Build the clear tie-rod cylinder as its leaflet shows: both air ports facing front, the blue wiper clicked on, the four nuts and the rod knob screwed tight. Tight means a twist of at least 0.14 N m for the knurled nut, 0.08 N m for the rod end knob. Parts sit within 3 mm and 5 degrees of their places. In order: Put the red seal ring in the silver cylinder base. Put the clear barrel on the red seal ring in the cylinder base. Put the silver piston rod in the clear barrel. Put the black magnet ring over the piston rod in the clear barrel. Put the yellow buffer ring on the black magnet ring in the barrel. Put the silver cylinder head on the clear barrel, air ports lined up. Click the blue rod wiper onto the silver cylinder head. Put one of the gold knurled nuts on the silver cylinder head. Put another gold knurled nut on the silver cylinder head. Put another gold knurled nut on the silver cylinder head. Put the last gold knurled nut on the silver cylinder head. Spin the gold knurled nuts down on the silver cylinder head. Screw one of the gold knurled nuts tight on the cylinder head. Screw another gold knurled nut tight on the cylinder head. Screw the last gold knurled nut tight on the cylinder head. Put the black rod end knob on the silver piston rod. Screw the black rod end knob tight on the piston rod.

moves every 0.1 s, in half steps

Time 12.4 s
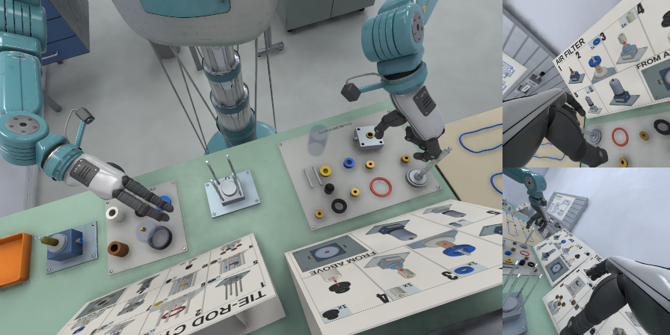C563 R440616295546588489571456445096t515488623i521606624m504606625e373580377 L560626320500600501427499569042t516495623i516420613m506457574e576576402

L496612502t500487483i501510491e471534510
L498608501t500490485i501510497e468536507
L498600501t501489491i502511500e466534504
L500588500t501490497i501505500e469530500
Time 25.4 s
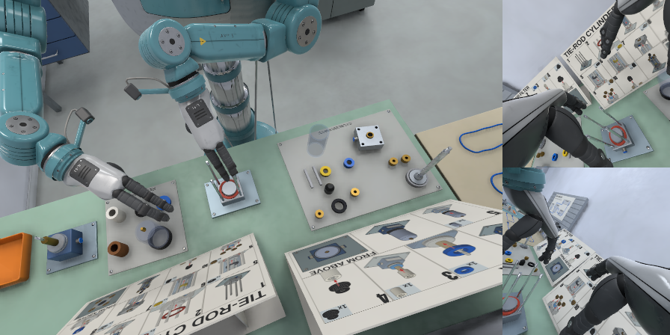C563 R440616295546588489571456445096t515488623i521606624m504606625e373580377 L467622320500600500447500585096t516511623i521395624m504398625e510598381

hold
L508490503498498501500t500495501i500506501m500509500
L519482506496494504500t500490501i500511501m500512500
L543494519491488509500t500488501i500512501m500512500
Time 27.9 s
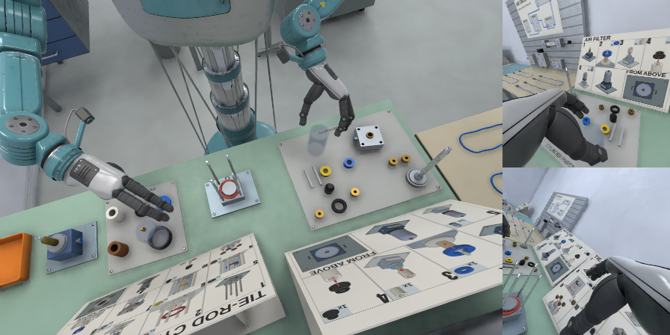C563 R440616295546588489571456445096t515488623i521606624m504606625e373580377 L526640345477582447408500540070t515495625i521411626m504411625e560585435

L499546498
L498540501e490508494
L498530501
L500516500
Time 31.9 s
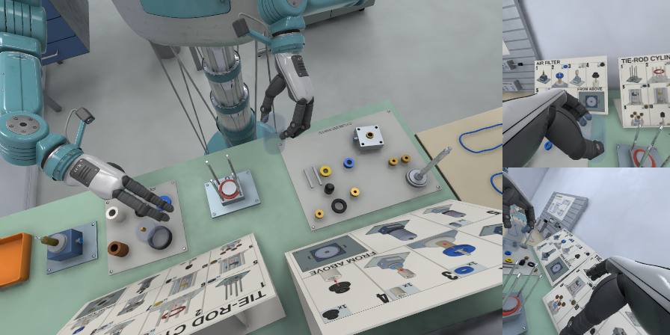C563 R440616295546588489571456445096t515488623i521606624m504606625e373580377 L498614330458582462434500575041t515486624i521430625m504431625e559591413

L416448453499538503500e471516411
L416450453500538500500e465510408
L416450453500538500500e462504407
L420452453501536502500e462498410
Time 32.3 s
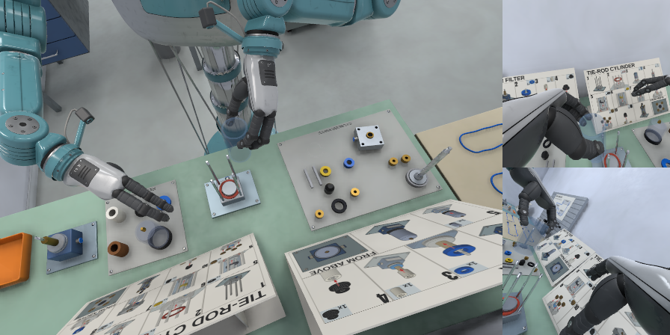C563 R440616295546588489571456445096t515488623i521606624m504606625e373580377 L480604320449582475457500590041t515486624i521430625m504431625e552594393

L428470458501532502500e466496428
L440490465500528500500
L465510479498516501500
L487522493499506503500
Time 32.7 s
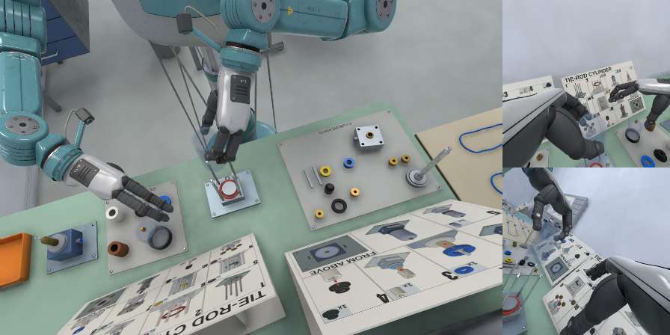C563 R439616295546588489571456445096t515488623i521606624m504606625e373580377 L469603314446582484472500596041t515486624i521430625m504431625e546593382

L498518501
hold
L502502499
hold
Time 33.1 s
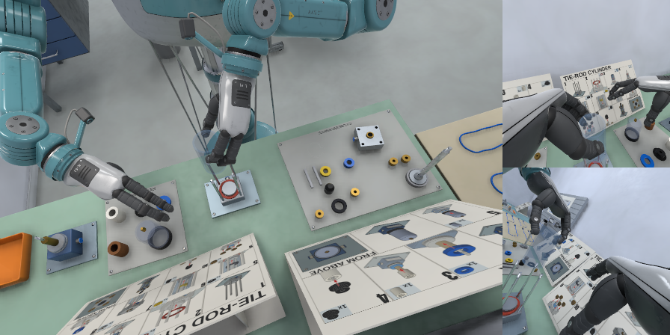C563 R440616295546588489571456445096t515488623i521606624m504606625e373580377 L470604314445582484472500596041t515486624i521430625m504431625e546593383

hold
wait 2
L500512500500500496500
L501526502499500494500
L501546502
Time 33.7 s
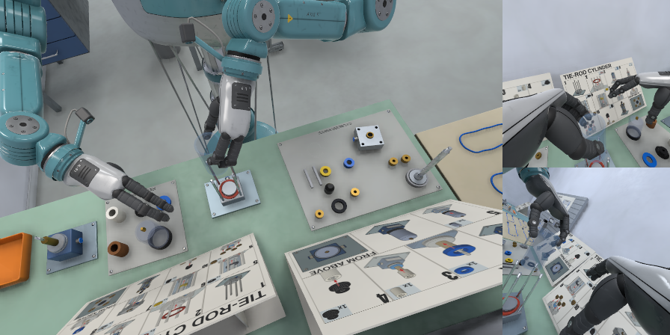C563 R440616295546588489571456445096t515488623i521606624m504606625e373580377 L470607315447583484472501596041t515486624i521430625m504431625e546594384

L503564501499500498500
L502580499e504508527
L502586499e502508526
L502586499e498508523
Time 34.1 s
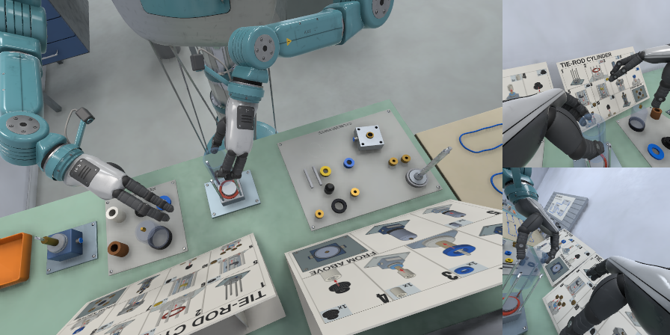C563 R440616295546588489571456445096t515488623i521606624m504606625e373580377 L470622314448584483472502596041t515486624i521430625m504431625e547595389

L501578502e493508521
L500560500e492506515
L500542500
L500528500
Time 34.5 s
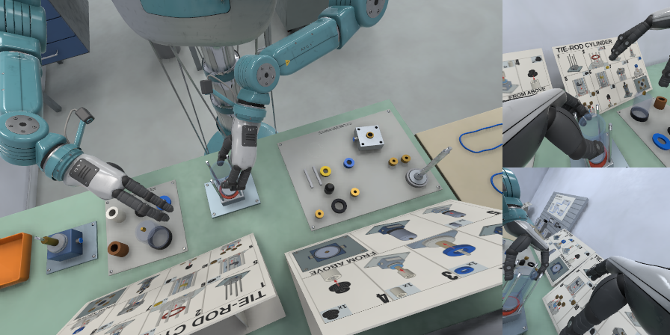C563 R440616295546588489571456445096t515488623i521606624m504606625e373580377 L470636314448584484472502596041t515486624i521430625m504431625e545597393

L500520500
L500512500
L501510502
hold
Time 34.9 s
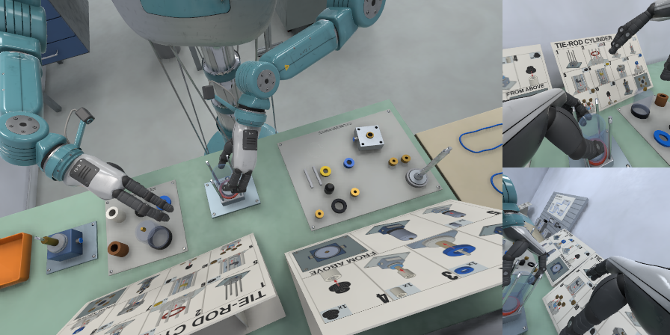C563 R440616295546588489571456445096t515488623i521606624m504606625e373580377 L470639315448584483472502596041t515486624i521430625m504431625e544597394

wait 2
Lt500491499i500506499m500503499
Lt501500500i500501500m500501500
Lt500501500i500499500m500499500
Lt500501500i500498500m500498500
Lt500501500i500497500m500497500
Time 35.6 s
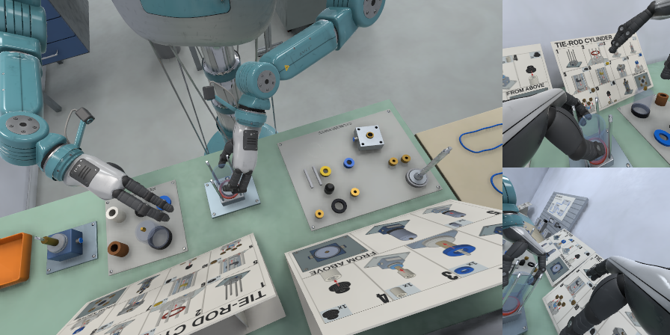C563 R440616295546588489571456445096t515488623i521606624m504606625e373580377 L470639315448584483472502596045t516488624i521428625m504429625e544597394

Lt500502500i500497500m500497500
Lt500507500i500490500m500488500
Lt500509500i500487500m500485500
Lt500505500
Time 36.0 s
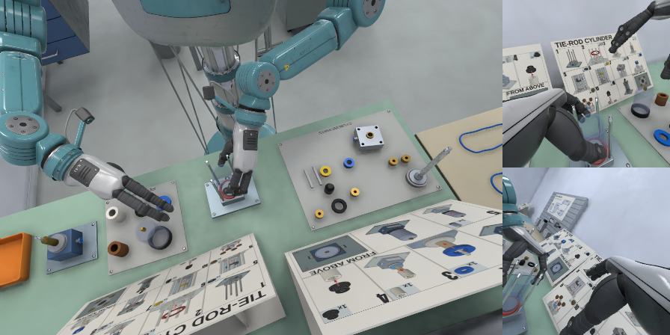C563 R440616295546588489571456445096t515488623i521606624m504606625e373580377 L470639315448584483472502596060t515494625i521419625m503419626e544597394

Lt499500500
Lt500498500
hold
Lm501500500
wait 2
L500482500t500494500i500506500m500506500
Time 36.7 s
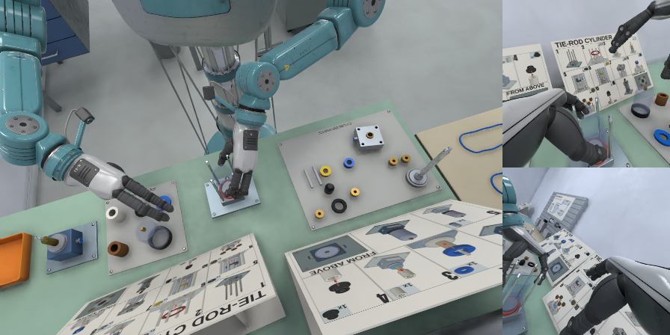C563 R440616295546588489571456445096t515488623i521606624m504606625e373580377 L470639315448584483472502596066t515494624i521413625m504413625e544597394

L499458498t500489500i500511500m500511500
L501428497t500488500i500512500m500512500
L507408496502498499500t500489500i500512500m500512500e515486472
L533404499504494496500t500490500i500505500m500505500e528480470
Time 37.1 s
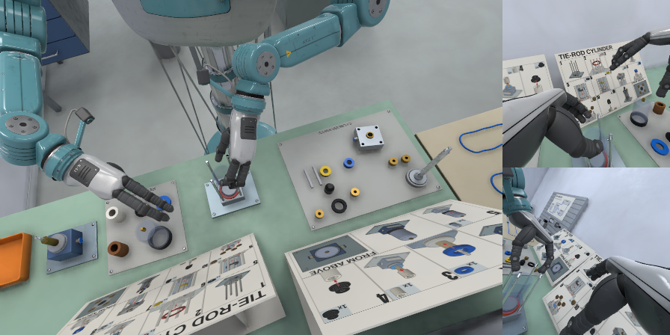C563 R440616295546588489571456445096t515488623i521606624m504606625e373580377 L471626314448584483471502596041t515482625i521426625m504426626e546596391

L562418503507488492500i500505500m500506500e539476480
L586448506508484489500t500497500i500503500e549474496
L602478507509482487500m500502500
L610498505511482486500t500490498i500508499m500504499
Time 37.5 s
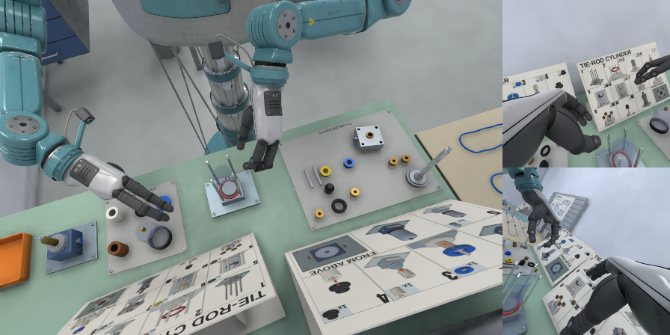C563 R440616295546588489571456445096t515488623i521606624m504606625e373580377 L487614315456588483462499592030t515476625i521431625m504431626e556590389

L614504504511480486500t500496499i500502499m500502499
L615506503511480486500t499500500i500499500m499500500e562456521
L614502505511480486500t500504501e563450518
L615502507511480486500m500499501
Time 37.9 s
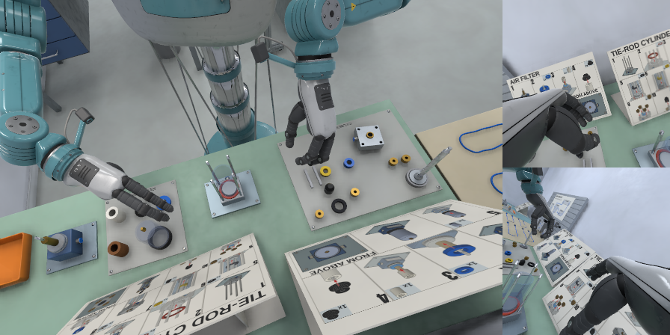C563 R440616295546588489571456445096t515488623i521606624m504606625e373580377 L512615316467593484449497586026t515473624i521432625m504432625e569581394

L615504507511480486500
L614504505511480486500
L614504504511480486500
L614502504511480486500e540442513
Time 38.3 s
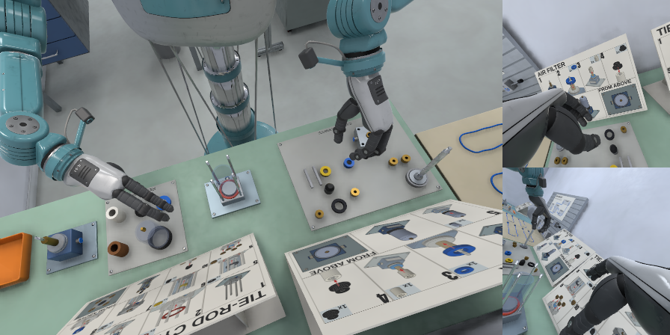C563 R440616295546588489571456445096t515488623i521606624m504606625e373580377 L536616318478597487437496577028t515474625i521432625m504432626e579570399

L614502504511480486500
L614504504511480486500
L613506506511480486500
L613504506511480486500
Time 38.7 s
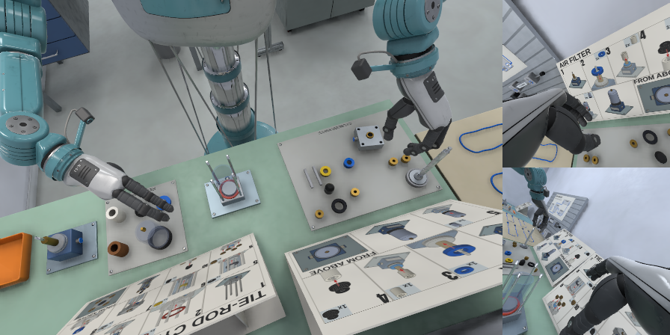C563 R440616295546588489571456445096t515488623i521606624m504606625e373580377 L560617319489599492426497567028t515474625i521432625m504432626e586560402

L612502504511482486500e517458503
L605504504511482486500
L591508504509484487500
L559516502505490493500
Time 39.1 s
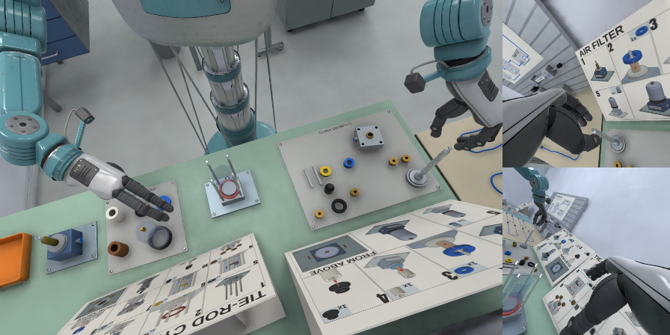C563 R440616295546588489571456445096t515488623i521606624m504606625e373580377 L582618320499600499418499557028t515474625i521432625m504432626e588553402

L525522501503496496500
L504518500
hold
L500500500
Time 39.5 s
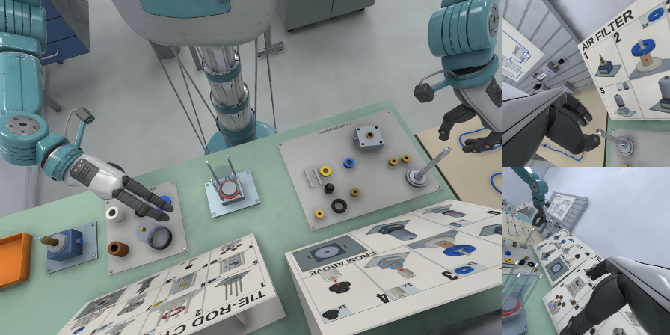C563 R440616295546588489571456445096t515488623i521606624m504606625e373580377 L585621320500600500417500556028t515474625i521432625m504432626e588555402

hold
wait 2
L499516498
L499532498
L499548498
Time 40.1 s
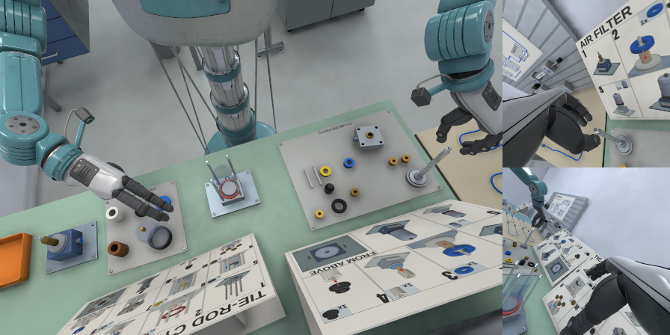C563 R440616295546588489571456445096t515488623i521606624m504606625e373580377 L585624320500600500417500556028t515474625i521432625m504432626e587557402

L499552498
L497544499
L498530501
L498516501
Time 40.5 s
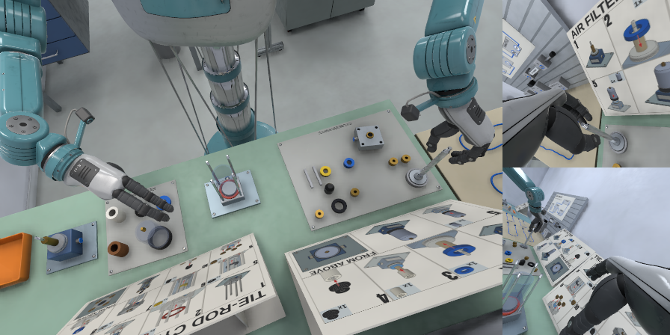C563 R440616295546588489571456445096t515488623i521606624m504606625e373580377 L585633320500600500417500556028t515474625i521432625m504432626e584563402

L500506500
hold
hold
Lt500496500i500502500m500504500
Lt500494500i500508500m500506500
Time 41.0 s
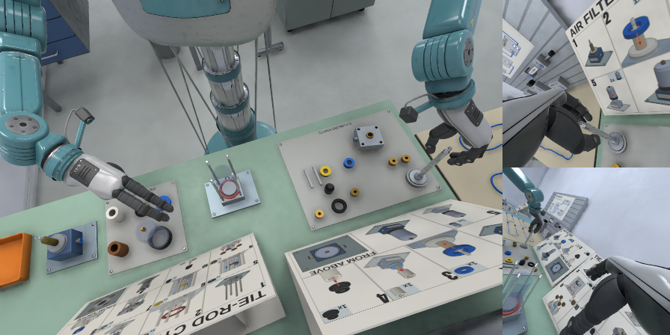C563 R440616295546588489571456445096t515488623i521606624m504606625e373580377 L585634320500600500417500556027t515474625i521432625m504433626e584564402

Li500504500m500506499
Lt500495500i500505500m500506499
Lt500499500i500501500m500501500
Lt500494498i500505499m500502499
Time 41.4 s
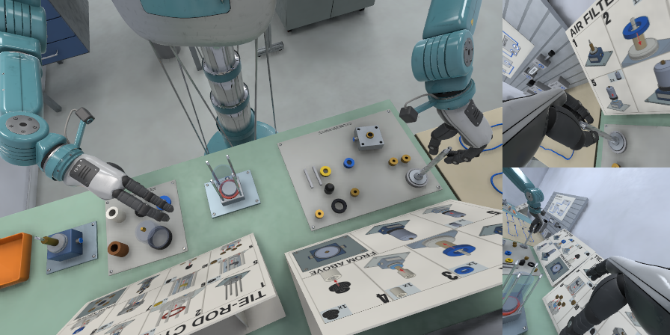C563 R440616295546588489571456445096t515488623i521606624m504606625e373580377 L585634320500600500417500556013t516467624i521439625m504439625e584564402

Lt500498500i500502500m500502500
Lt500494498i500503499m500502499
Lt501487495i499508497m500504498
Lt499501500i500501500m500500501
Lt500499500i500502500m500501500
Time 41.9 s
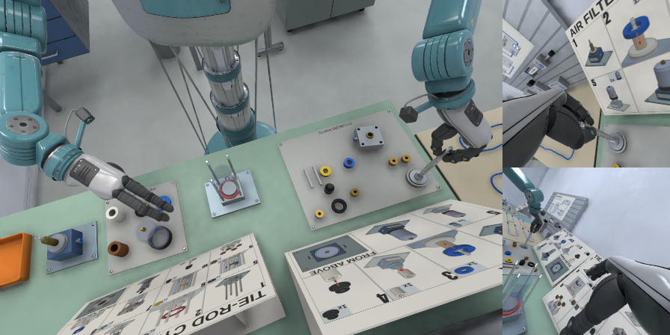C563 R440616295546588489571456445096t515488623i521606624m504606625e373580377 L585634320500600500417500556005t516461622i521442624m504441624e584564402

Lt500494498i500505498m500503499
Lt502486495i499509497m500505498
Lt501488496i500507497
Li500506498
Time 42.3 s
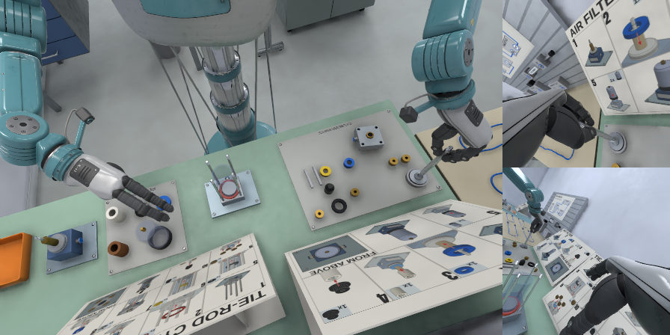C563 R440616295546588489571456445096t515488623i521606624m504606625e373580377 L585634320500600500417500556002t516461622i521444624m504442625e584564402

Lt501490497
Lt501492498i499504499m501505498
Lt500493498i499503499
hold
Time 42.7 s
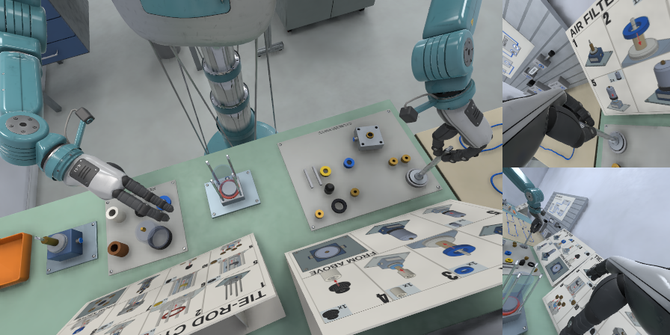C563 R440616295546588489571456445096t515488623i521606624m504606625e373580377 L585633320500600500417500556002t516460623i521445624m504442625e584564402

hold
Lt500493498i500503499
hold
hold
hold
Lt500495499i499502500m500505498
Lt500496499
hold
Lt500495498
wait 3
L501484502e508484498
L500468500e514472497
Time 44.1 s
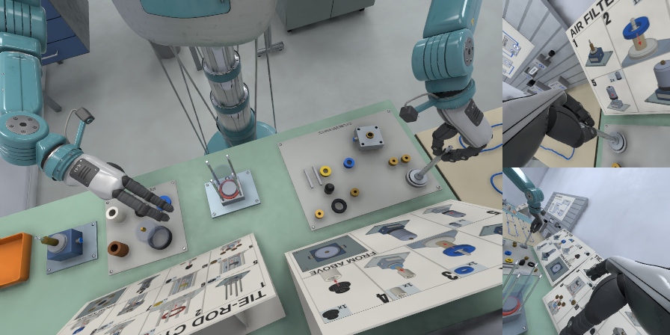C563 R440616295546588489571456445096t515488623i521606624m504606625e373580377 L585633320500600500417500556003t516461623i521445625m504442625e584563402

L495450498500502500500
L481444498500508500500
L449444496500524500500t500493498m500506498
L420452496500538500500t500492497i500503498m500506497
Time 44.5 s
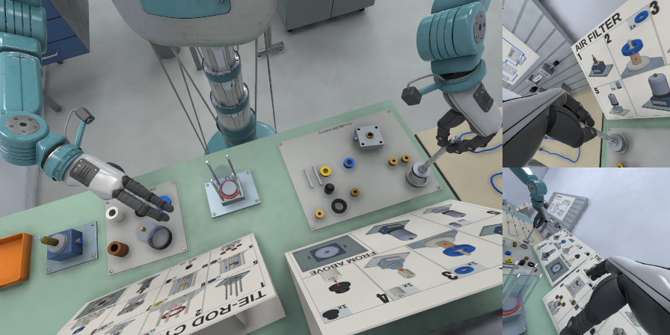C563 R440616295546588489571456445096t515488623i521606624m504606625e373580377 L580622320500600500421500562003t516461623i521445625m504442625e587555401

L398460497500548500500t500491497i500504498
L392464498500552500500m501507497e505476484
L391464496500552500500t500491497
L391464496501552502500
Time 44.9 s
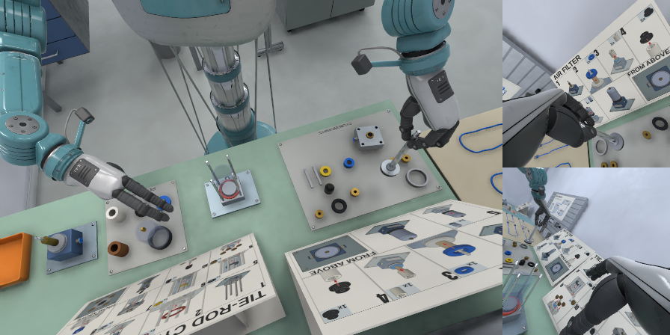C563 R440616295546588489571456445096t515488623i521606624m504606625e373580377 L559614319501600500448501585002t516460623i521445624m504443625e588551399

L388466496501554502500
L385466497501554502500
L385468497501554502500
L386468496501554502500
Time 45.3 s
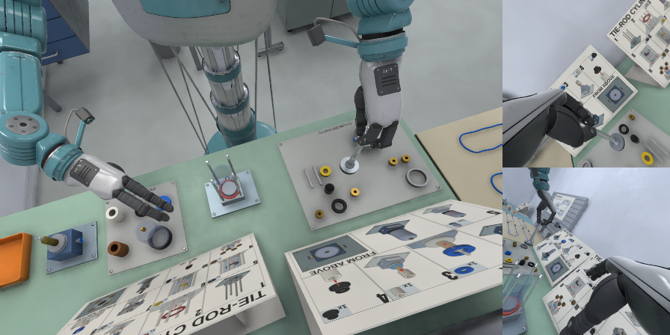C563 R440616295546588489571456445096t515488623i521606624m504606625e373580377 L535607318501600500484500599002t516460623i521445624m504443625e585557393

L386468495500554500500
L386466495500552500500
L386466496501552502500
L387464498501554502500
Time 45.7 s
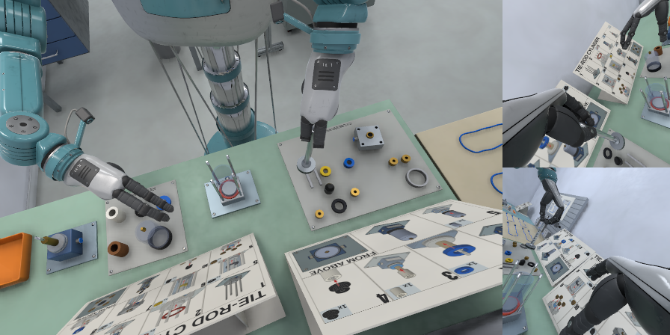C563 R440616295546588489571456445096t515488623i521606624m504606625e373580377 L511600317501600500522500597002t516460623i521445624m504443625e576567381

L389464497501554502500
L388466496501552502500
L388466496499552503500
L391466496498552501500
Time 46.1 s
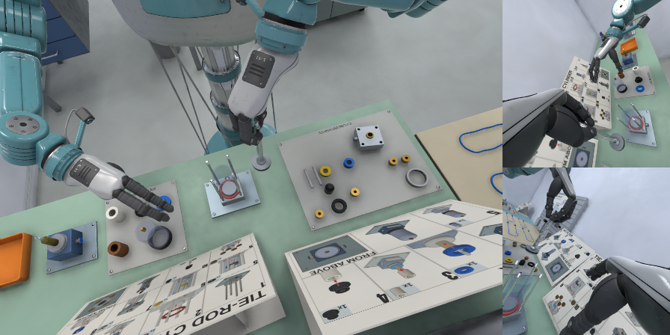C563 R440616295546588489571456445096t515488623i521606624m504606625e373580377 L488593316501600500557500582002t516460623i521445624m504443625e562572366

L398470497500550500500
L410478498501544502500
L442498500501530502500
L471516501t499492497i500503499m501508496
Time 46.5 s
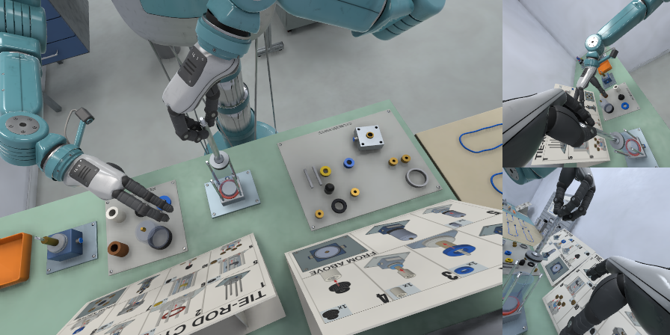C563 R439616295546588489571456445096t515488623i521606624m504606625e373580377 L470589316501600500580499561002t516460623i521445624m504443625e549572356

L491516500498504501500
hold
hold
hold
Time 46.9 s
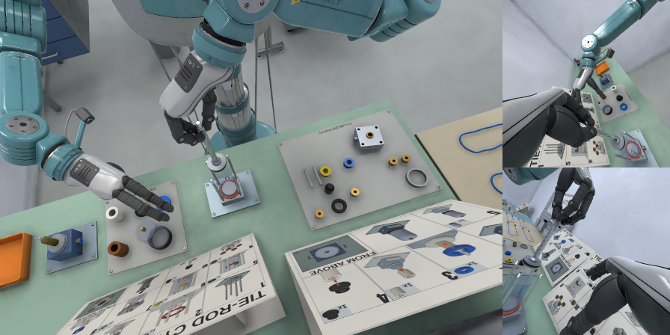C563 R440616295546588489571456445096t515488623i521606624m504606625e373580377 L469592316501600499581500559002t516461623i522445624m504443625e548573356

hold
hold
hold
L503510496
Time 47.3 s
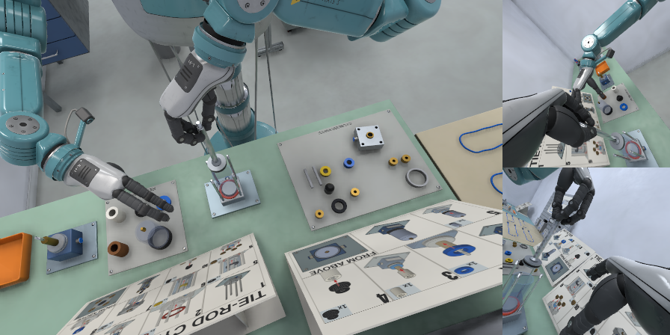C563 R440616295546588489571456445096t515488623i521606624m504606625e373580377 L469592316500600499581500559002t516461623i522445624m504443625e548573356

L504520491
L505532493503500501500
L503536496
L500532500500500500500
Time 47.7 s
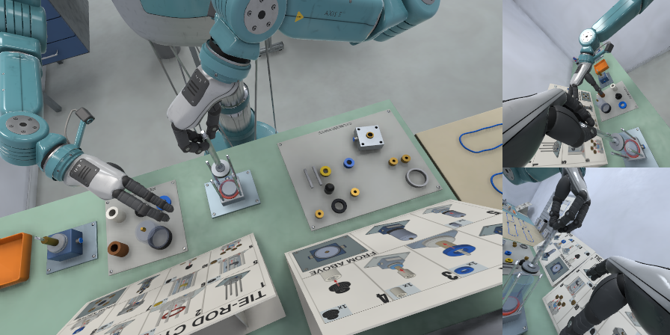C563 R440616295546588489571456445096t515488623i521606624m504606625e373580377 L469598315500600501581500559002t516461623i522445624m504443625e549575359

L500520500
L500510500
hold
hold
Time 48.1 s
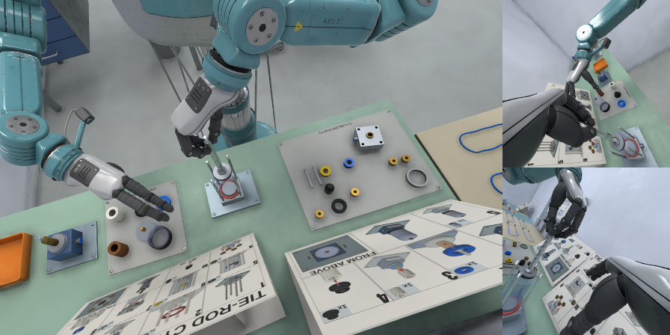C563 R440616295546588489571456445096t515488623i521606624m504606625e373580377 L469600315500600500581500559002t516461623i522445624m504443625e550576360

hold
hold
L496504502
L494508501
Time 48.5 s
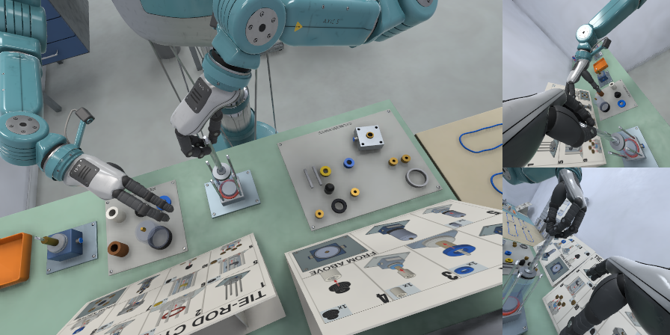C563 R440616295546588489571456445096t515488623i521606624m504606625e373580377 L469601315500600500581500559002t516461623i522445624m504443625e549576360

L496512500
L497512499t498491497i499502500
L497512499
L497508499
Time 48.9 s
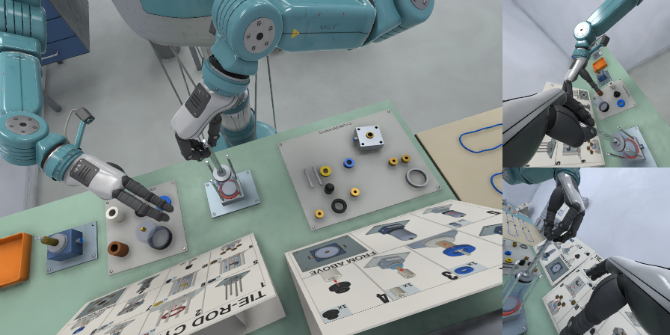C563 R440616295546588489571456445096t515488623i521606624m504606625e373580377 L468603315500600500581500559002t516461623i521445625m504443625e549577360

L500504500
hold
hold
hold
hold
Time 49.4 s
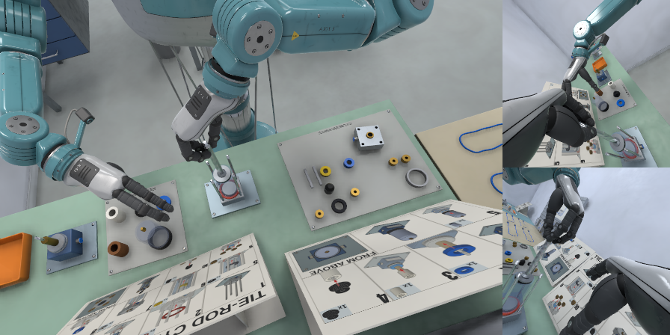C563 R440616295546588489571456445096t515488623i521606624m504606625e373580377 L468604315500600500581500559002t516461623i521445625m504443625e549577361

L500512500
L500526500
L501544502
L503554501
